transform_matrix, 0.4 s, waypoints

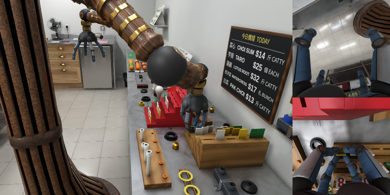R 566 -352 68, 0 0 -100, 35 -94 0, 22, tips 0 -20 179, 22 0 179, 0 22 179, -21 0 179. L 299 503 278, 0 0 -100, 0 -100 0, 195, tips 0 110 179, 110 0 179, 0 -110 179, -110 0 179. Base. Camera -86 -1006 602, 46 79 -39, 87 -50 2
right matrix: 0.935 0.353 0.002 0.566 0.353 -0.935 0.002 -0.352 0.003 -0.001 -1.000 0.068; gripper: 0.022; thumb: 0.000 -0.020 0.179; index: 0.022 0.000 0.179; middle: 0.000 0.022 0.179; ring: -0.021 0.000 0.179
left matrix: 1.000 0.000 -0.002 0.299 0.000 -1.000 0.002 0.503 -0.002 -0.002 -1.000 0.278; gripper: 0.195; thumb: 0.000 0.110 0.179; index: 0.110 0.000 0.179; middle: 0.000 -0.110 0.179; ring: -0.110 0.000 0.179
base: 0.000 0.000 0.000

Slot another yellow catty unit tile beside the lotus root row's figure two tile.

right matrix: 0.935 0.354 0.006 0.566 0.354 -0.935 0.003 -0.351 0.007 0.000 -1.000 0.060; gripper: 0.000; thumb: 0.000 -0.012 0.179; index: 0.012 0.000 0.179; middle: 0.000 0.013 0.178; ring: -0.012 0.000 0.178
left matrix: 1.000 0.000 -0.001 0.299 0.000 -1.000 0.001 0.503 -0.001 -0.001 -1.000 0.278
